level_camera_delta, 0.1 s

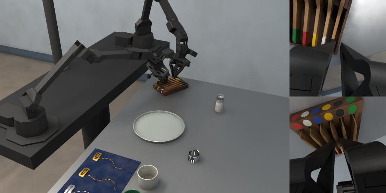R 86 826 1453, 43 86 27, -53 0 85, 10. L 139 840 1536, -17 98 -11, -55 0 84, 10. Camera 873, -1 53 85, 100 2 0

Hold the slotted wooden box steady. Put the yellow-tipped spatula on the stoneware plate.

R500500500500500500501 L500500500500500500494
